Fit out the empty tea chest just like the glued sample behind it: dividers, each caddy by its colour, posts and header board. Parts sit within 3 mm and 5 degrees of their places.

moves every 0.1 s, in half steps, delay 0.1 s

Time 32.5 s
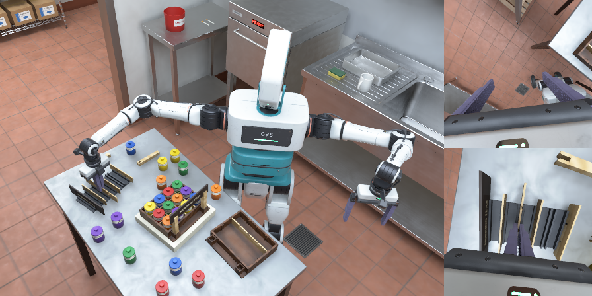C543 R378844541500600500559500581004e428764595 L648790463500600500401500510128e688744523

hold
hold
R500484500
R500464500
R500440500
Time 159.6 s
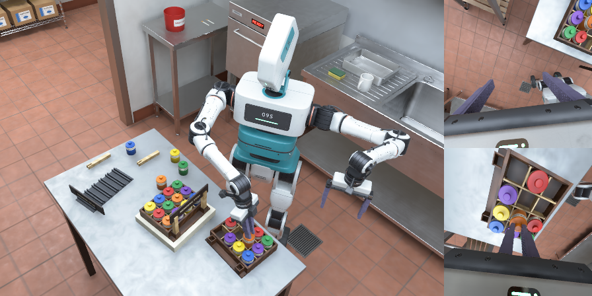C543 R545825469521597486557500582017e492756543 L628790474500600500406500535128e682744522

R500504500
hold
hold
R500510500
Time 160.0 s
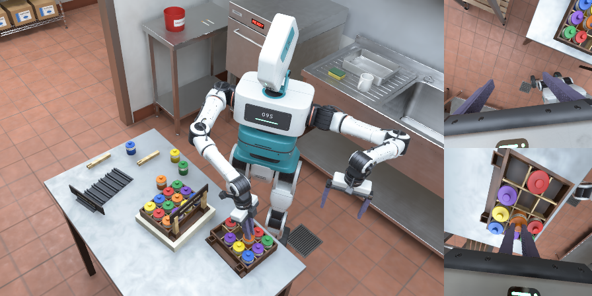C543 R545827469521597486557500582017e491757543 L628790474500600500406500535128e682744522

R500522500
R500526500
R500520500500500500515
hold
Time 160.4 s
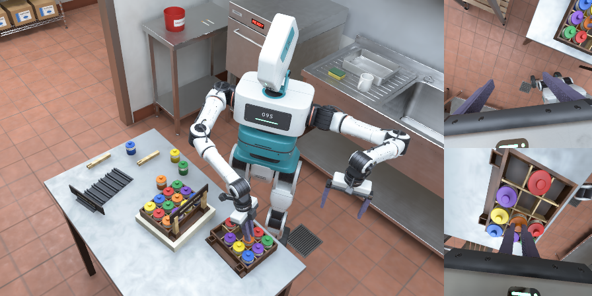C543 R545831469521597486557500582017e492759543 L628790474500600500406500535128e682744522

R500504500
hold
R500500500
hold
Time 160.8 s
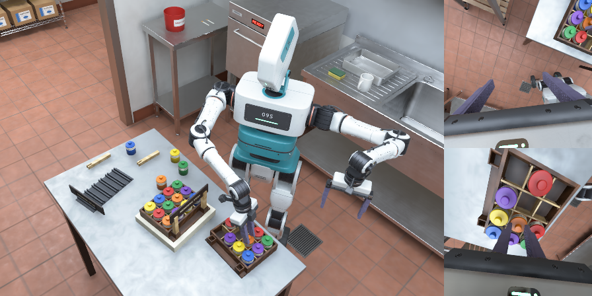C543 R545832469521597486557500582032e492760543 L628790474500600500406500535128e682744522

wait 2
R500484500
R500466500500500500510
R499450502
R497442508
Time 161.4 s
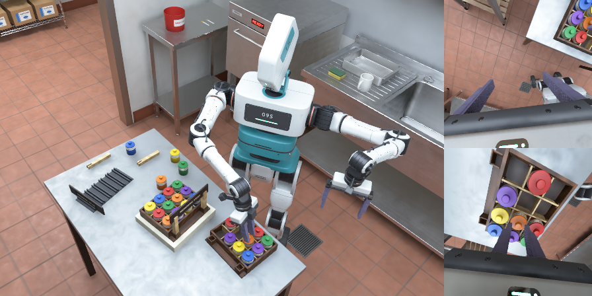C543 R545828469521597486557500582032e491758543 L628790474500600500406500535128e682744522

R492454523
R483474544502500501500
R470488569503498502500
R463494591504498505500
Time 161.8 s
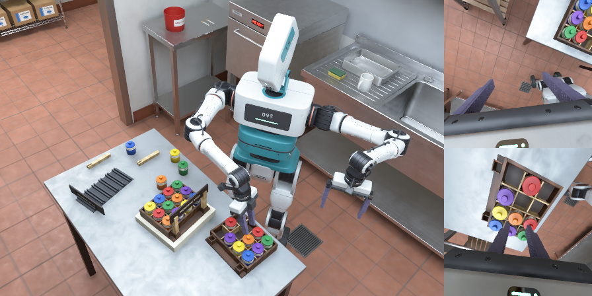C543 R543819474521597486557500582042e485752545 L628790474500600500406500535128e682744522

R457496606504498505500
R454496614504496505500e420478557
R452496617507496504500
R449496618508498506500
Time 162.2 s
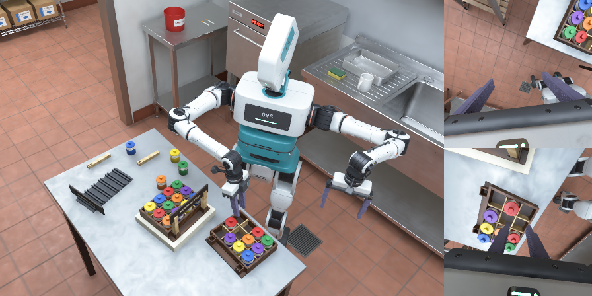C543 R534818496517598487555501583042e468748556 L628790474500600500406500535128e682744522

R440496614508498506500
R430496607506498506500
R421496599506496506500
R411496589507496507500e445496596
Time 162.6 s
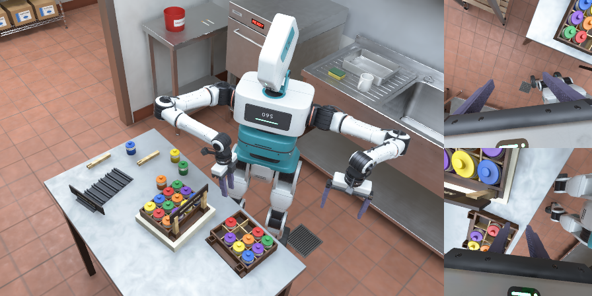C543 R521816520514599490554501584042e452746573 L628790474500600500406500535128e683744522

R400496577507498507500
R391496569507498507500
R385496555507496507500
R380494542507496507500
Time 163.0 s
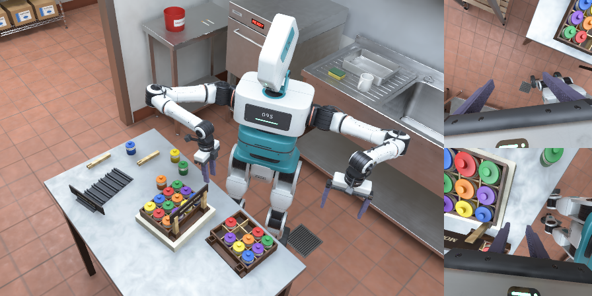C543 R500815538509599494552501585042e441747595 L628790474500600500406500535128e682744522

R377494533506498506500
R373496528504498508500
R372496525504498508500
R376498523504498508500e501508549
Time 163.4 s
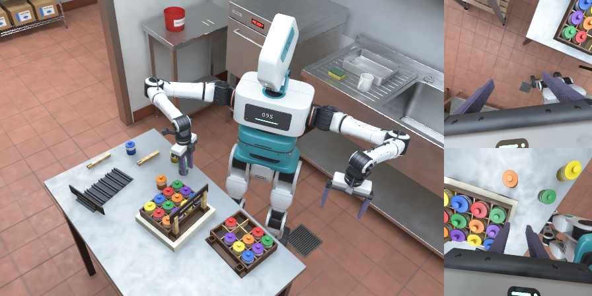C543 R474814545505600497550500586042e438752615 L628790474500600500406500535128e682744522

R390510520504498508500e501506537
R408526518504498505500e502508526
R438548513502498504500
R462560506
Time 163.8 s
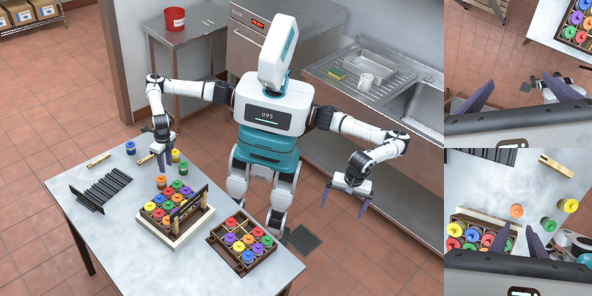C543 R451816550502600500549500587042e438754624 L628790474500600500406500535128e682744522

R484554502501500503500
R494538501
R500520500
hold
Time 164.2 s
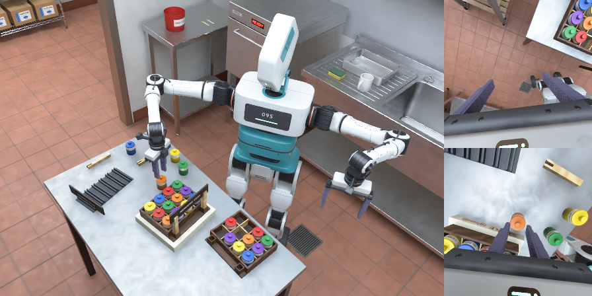C543 R446827551500600500549500587042e438756626 L628790474500600500406500535128e682744522

hold
hold
R499512497
R499524497
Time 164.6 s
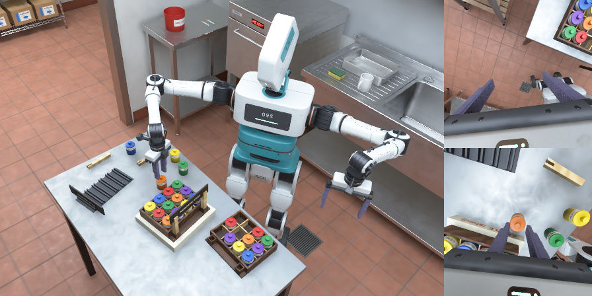C543 R447828551500600500549500587042e438756626 L628790474500600500406500535128e682744522

R500530500502500501500
R500526500500500500460
R500514500500500500460
R500504500500500500460
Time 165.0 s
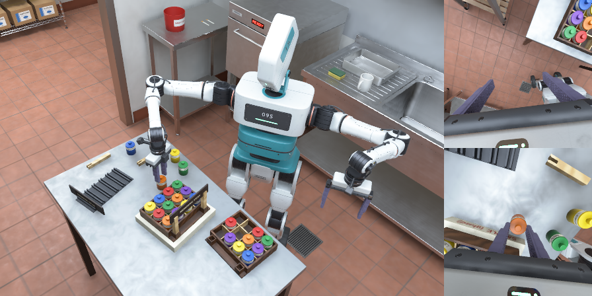C543 R447834551500600500549500587042e438757625 L628790474500600500406500535128e682744522

hold
R500500500500500500475
hold
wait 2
R500484500
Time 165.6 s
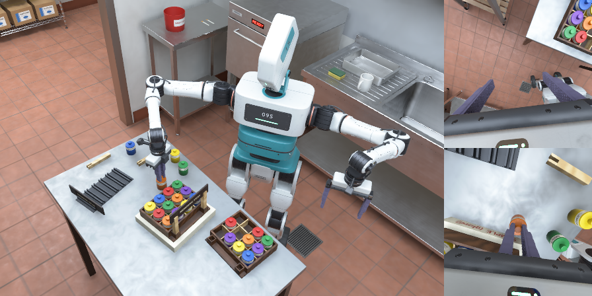C543 R446834551500600500549500587017e438757625 L628790474500600500406500535128e682744522

R503468499
R514454500
R532450502
R560460504
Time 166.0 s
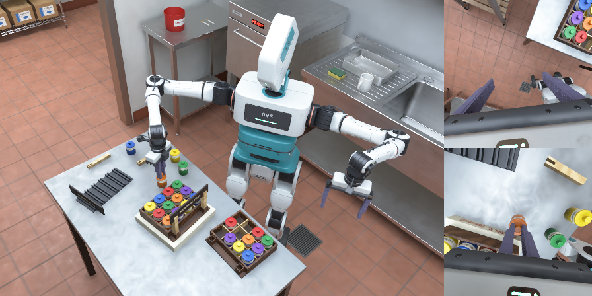C543 R448828551500600500549500587017e438757625 L628790474500600500406500535128e682744522

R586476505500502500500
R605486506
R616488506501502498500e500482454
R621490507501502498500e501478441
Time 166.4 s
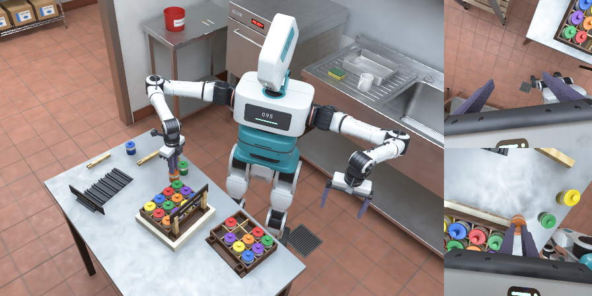C543 R465822552499600500550501587017e438755622 L628790474500600500406500535128e682744522

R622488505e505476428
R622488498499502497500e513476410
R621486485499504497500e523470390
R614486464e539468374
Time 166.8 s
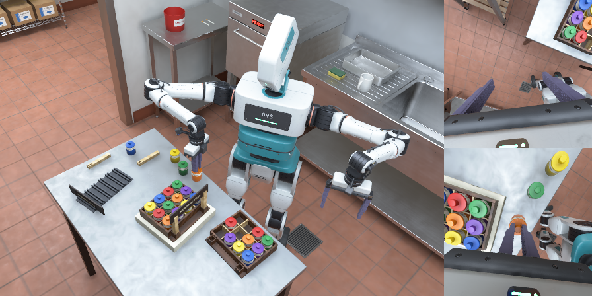C543 R491819552499600500551501586017e439750606 L628790474500600500406500535128e682744522

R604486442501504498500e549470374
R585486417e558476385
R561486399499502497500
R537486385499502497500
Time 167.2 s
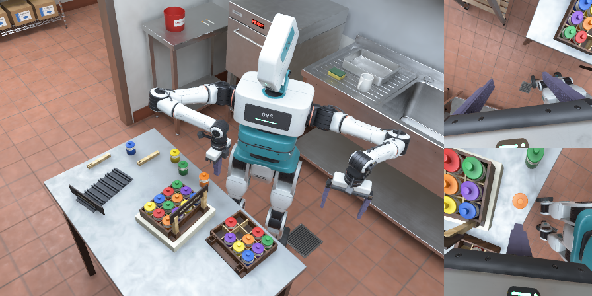C543 R513816541499600501553500585000e449743579 L628790474500600500406500535128e682744522

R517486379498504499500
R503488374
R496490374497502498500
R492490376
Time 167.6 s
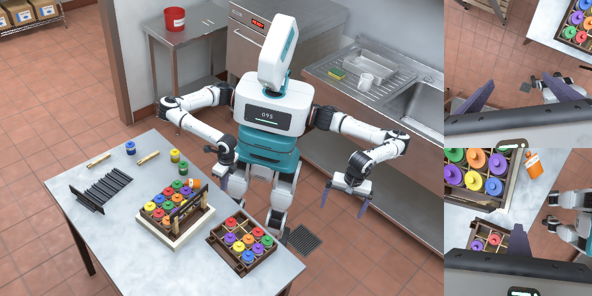C543 R518813516499600501555499583000e461743563 L628790474500600500406500535128e682744522

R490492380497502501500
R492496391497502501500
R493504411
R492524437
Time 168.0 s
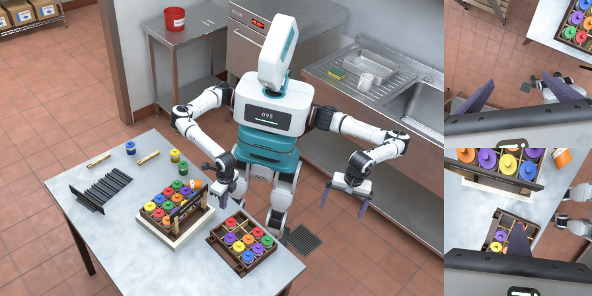C543 R517812491500600502556499583000e475745552 L628790474500600500406500535128e682744522

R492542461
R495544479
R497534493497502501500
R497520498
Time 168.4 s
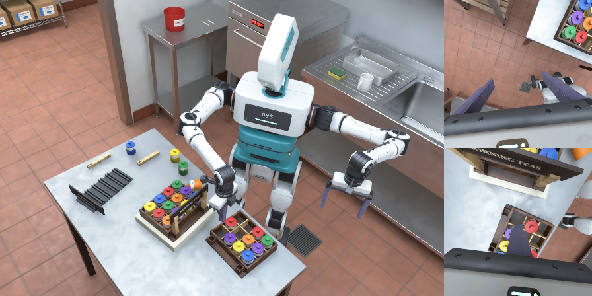C543 R516818482500600501556499583000e481749548 L628790474500600500406500535128e682744522

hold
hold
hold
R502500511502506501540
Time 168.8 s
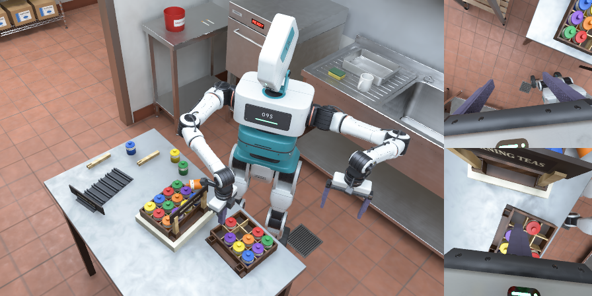C543 R516821481500600500557500582000e481751548 L628790474500600500406500535128e682744522

R505500525503516502540
R508500542503526502540e481486511
R512500554505534503540e478482514
R515500568508544503540
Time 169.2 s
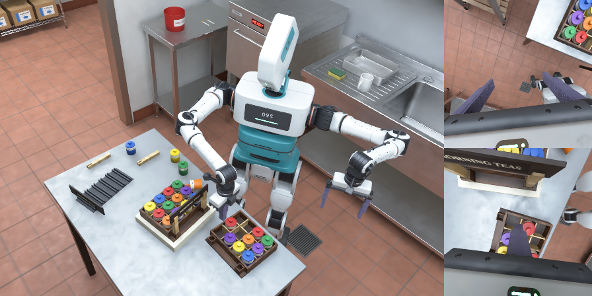C543 R517821488498600502568499573006e478749549 L628790474500600500406500535128e682744522

R518502577509548504540
R518502580511550502528
R518502580511552502500
R515500578512552501500
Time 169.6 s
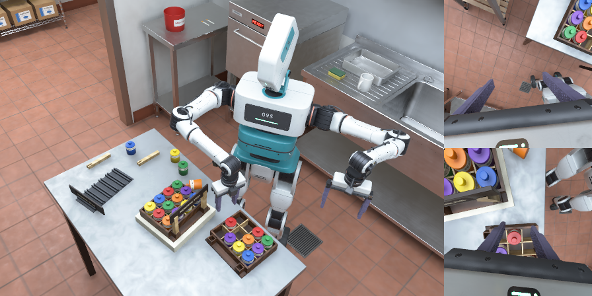C543 R521821505498600509590498544066e473747553 L628790474500600500406500535128e682744522

R513500574512552501500
R507502572511552498500
R502502569511550498500
R494500563512550496500
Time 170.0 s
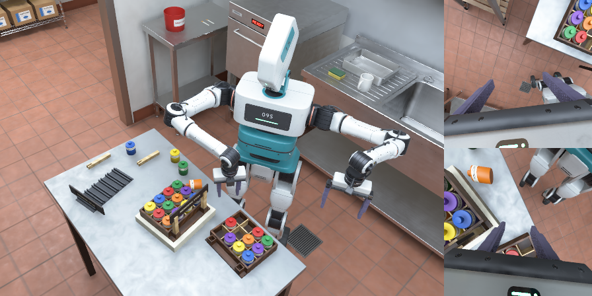C543 R523822521503599516600496506066e466746558 L628790474500600500406500535128e682744522

R487500559511552495500
R479502553511552495500
R471502550511550495500e455496556
R463500545509550494500e452498567
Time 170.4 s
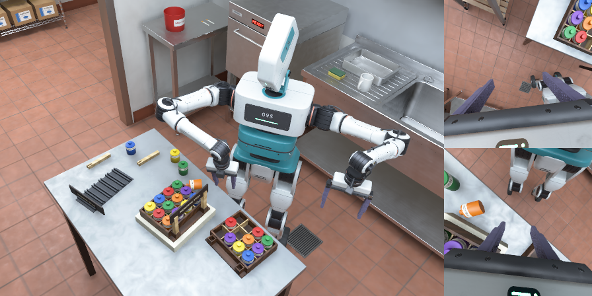C543 R520822533514597520594493468066e456746568 L628790474500600500406500535128e682744522

R456500540507550493500
R449500536507550493500
R443500531507550493500
R438500528506548492500
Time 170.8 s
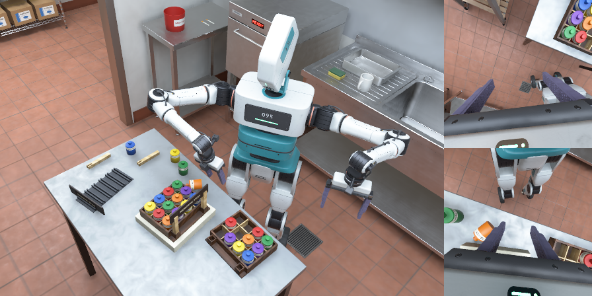C543 R510822542526595517575491434066e445747585 L628790474500600500406500535128e682744522

R433502525504548491500
R429502522504550491500
R431502523503550492500
R435506521503546492500
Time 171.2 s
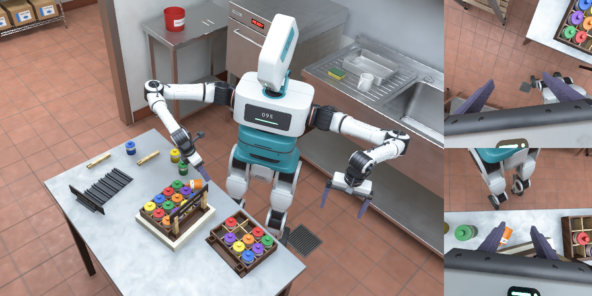C543 R495822547538592507544489411066e438752607 L628790474500600500406500535128e682744522

R440514517502542494500
R455534513501530496500
R472550510499518497500
R486546503501508498500
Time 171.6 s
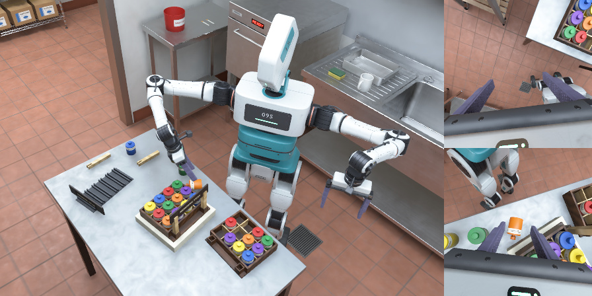C543 R484827551543590496518488402066e438757625 L628790474500600500406500535128e682744522

R494534501
R498518499
R500506500
hold
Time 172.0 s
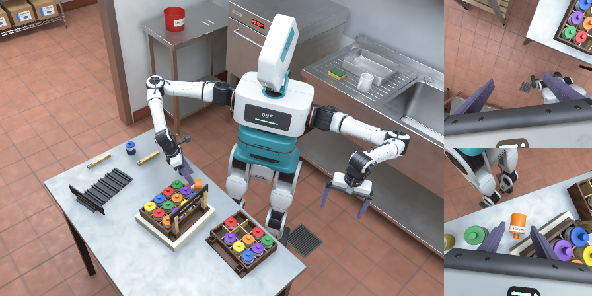C543 R483834551544590496516488402066e438758626 L628790474500600500406500535128e682744522

hold
R506508499500502500500
R510520500
R513528499
